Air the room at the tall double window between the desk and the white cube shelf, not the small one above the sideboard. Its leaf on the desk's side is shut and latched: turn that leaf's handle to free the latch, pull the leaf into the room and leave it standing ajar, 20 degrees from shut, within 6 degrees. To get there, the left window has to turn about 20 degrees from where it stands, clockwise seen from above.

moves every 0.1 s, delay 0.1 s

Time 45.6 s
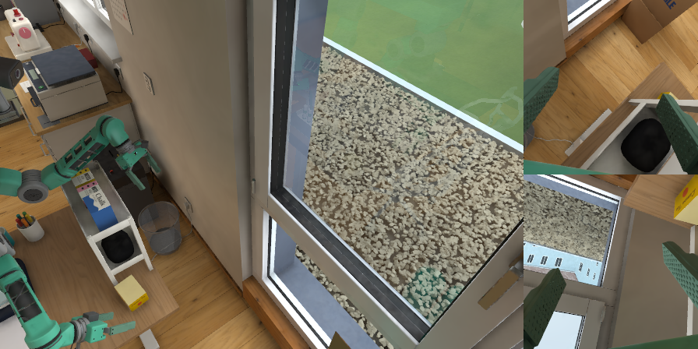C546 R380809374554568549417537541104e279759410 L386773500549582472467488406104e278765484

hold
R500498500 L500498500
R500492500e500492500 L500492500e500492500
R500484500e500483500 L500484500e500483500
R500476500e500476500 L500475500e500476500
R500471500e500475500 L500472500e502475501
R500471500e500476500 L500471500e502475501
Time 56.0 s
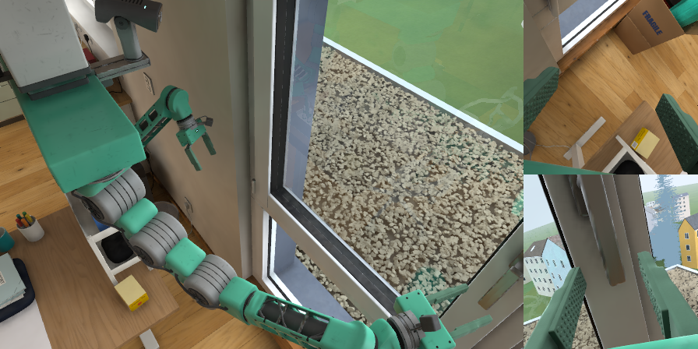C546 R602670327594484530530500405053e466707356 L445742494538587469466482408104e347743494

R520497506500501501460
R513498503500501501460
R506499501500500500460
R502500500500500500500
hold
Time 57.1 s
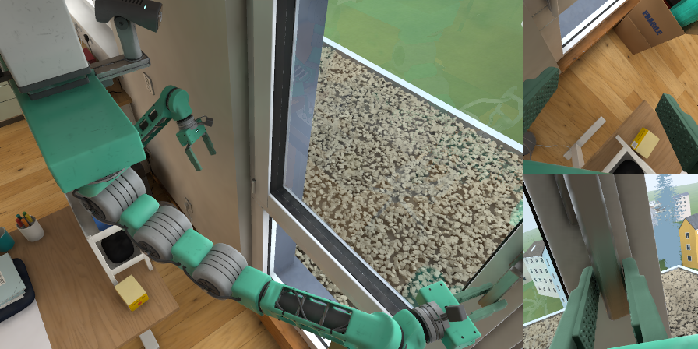C546 R611668330594484530530500405025e471697357 L445742494538587468466482408104e347743494

R493500510514501510500
R491500512517501512500
R491499513518501513500
R490498514518500513500
R491496513518500513500
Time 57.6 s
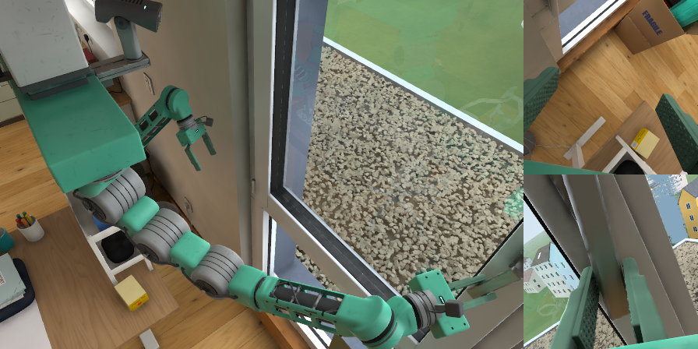C546 R608668334596494527528526407025e469703360 L445742494538587468466482408104e347743494

R491495513518500513500
R491494513519500513500
R491493513518500513500
R491492513518500513500
R491490512518500513500e503496501 Le500499500
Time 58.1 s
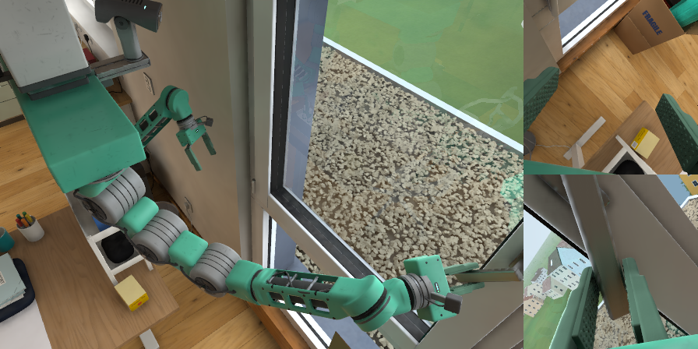C546 R604666340596506527519554418025e468704362 L445742494538587468466482408104e347743494

R492489512519500513500
R492488511518500513500
R493487511518500513500
R493486510518500513500
R494485510518500513500
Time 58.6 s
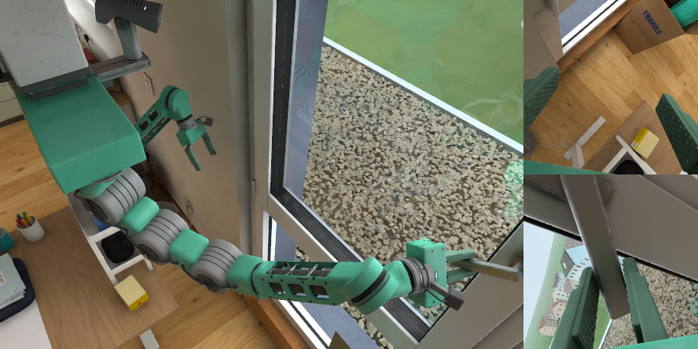C546 R600662344594518530506577437025e469701362 L444742494538587468466482408104e347743494

R495484509518500512500
R495483508518500513500
R496482507519500513500
R496482506518500513500
R497482505518501512500
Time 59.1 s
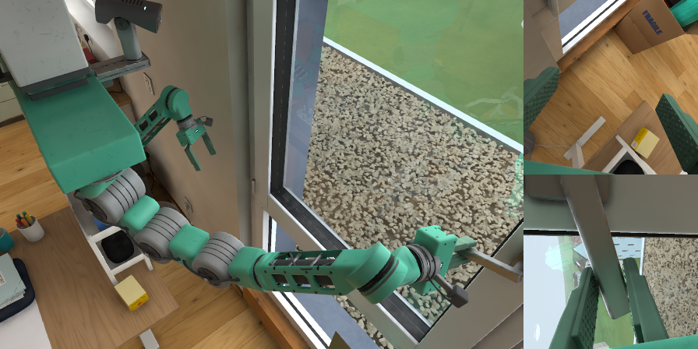C546 R598656347589527537488591461025e471691361 L444742494538587468466482408104e347743494

R498481503516501511500
R498483502513501509500
R494487498508501505500
R489492493504502502500
R479496486502504501500
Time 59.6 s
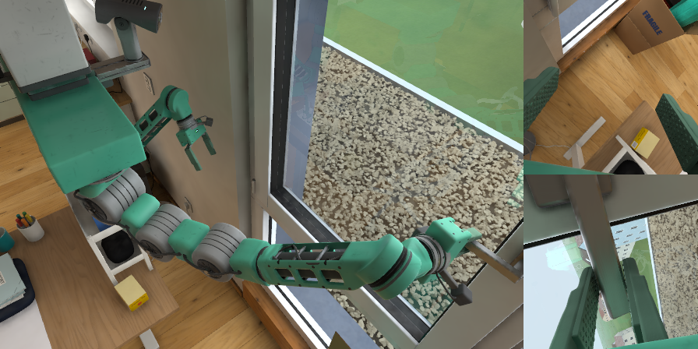C546 R597650348585532542475594479025e473680359 L445742494538587468466482408104e347743494

R470497480501506500500
R460497475500507500500
R455498473500508500500
R453498473501508501500
R452498474501508501500
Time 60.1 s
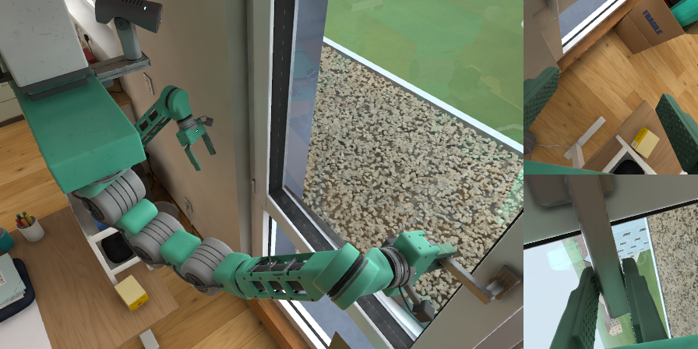C546 R580650338589532534473595482025e466691356 L444742494538587468466482408104e347743494

R452498476500508500500
R452498477500508500500e478524493 Le500499500
R451498479500508500500
R451498480500508500500
R453498482500508500500
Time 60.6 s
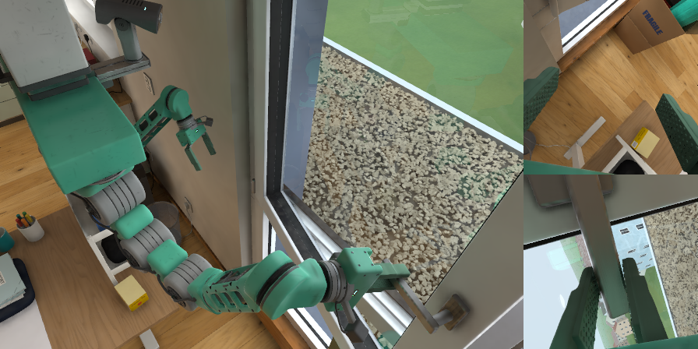C546 R556650327592532522471595487025e455702353 L445742494538587469466482408104e347743494

R458498485500507500500
R467498489500506500500
R475498491500504500500
R484498494500503500500
R490498496
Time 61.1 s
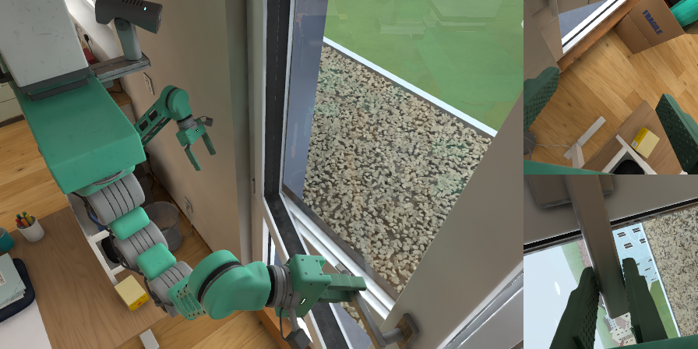C546 R539650322594532512469595490025e445708351 L444742494538587469466482408104e347743494

hold
hold
hold
R500497500
hold
hold
hold
R501499500500500500513 L501500500
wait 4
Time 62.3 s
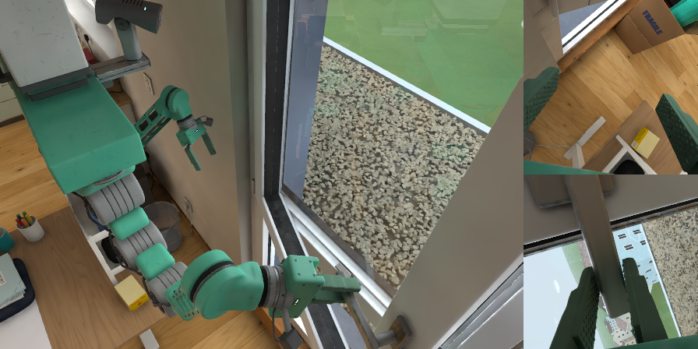C546 R537650321594532512469595490025e444709351 L445742494538587468466482408104e347743494

hold
hold
R500502499
R499501499500500500540
R491500498500500500540
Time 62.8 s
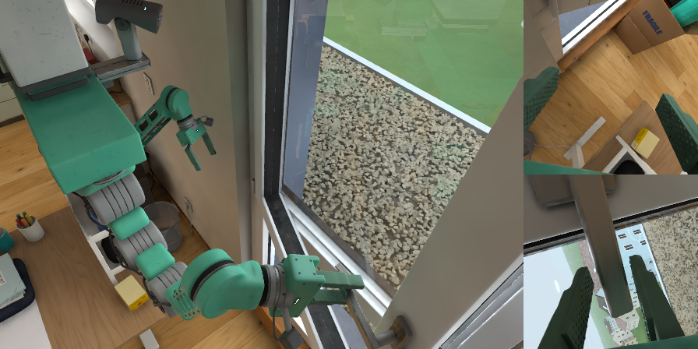C546 R537649321594532512469595490038e444709351 L445742494538587468466482408104e347743494

R480499497500500500540
R466497495500500500540
R456495494500500500540
R449492494500500500536
R448492494
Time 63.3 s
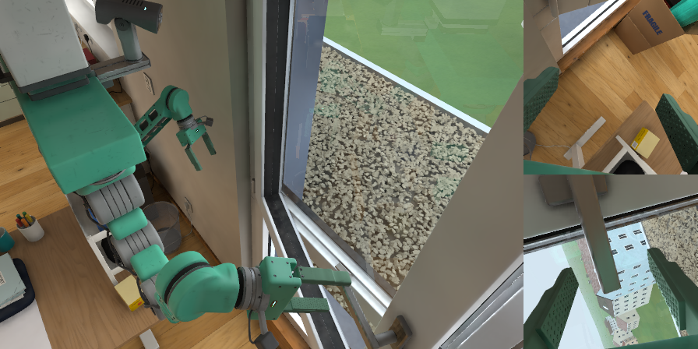C546 R526648319594532511470595490077e438710350 L445742494538587468466482408104e347743494

R454493495
R463495495
R477497497
hold
hold
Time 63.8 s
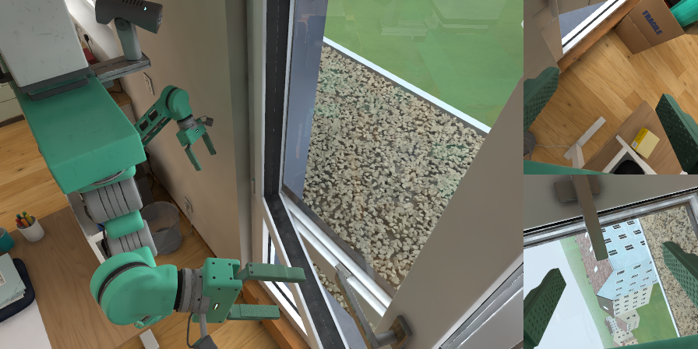C546 R506645317594532511469595490104e428710347 L445742494538587468466482408104e347743494

R500499500
hold
hold
hold
hold
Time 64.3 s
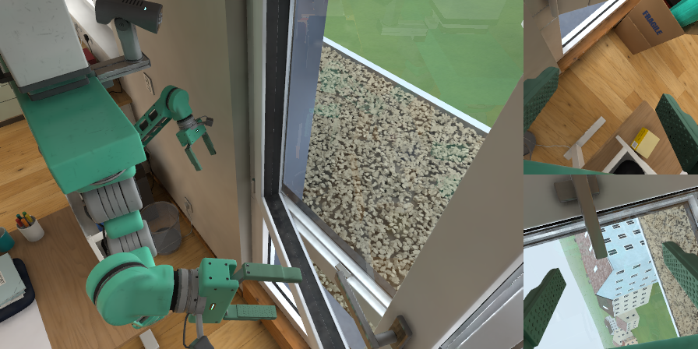C546 R505645317594532512469595490104e427710347 L445742494538587468466482408104e347743494

hold
hold
hold
hold
hold
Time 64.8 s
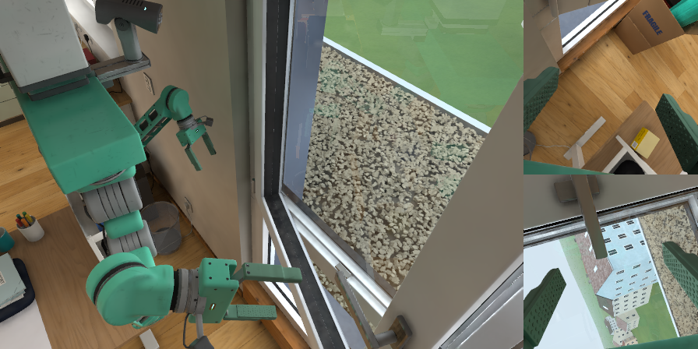C546 R505645317594532512469595490104e427710347 L445742494538587468466482408104e347743494

done
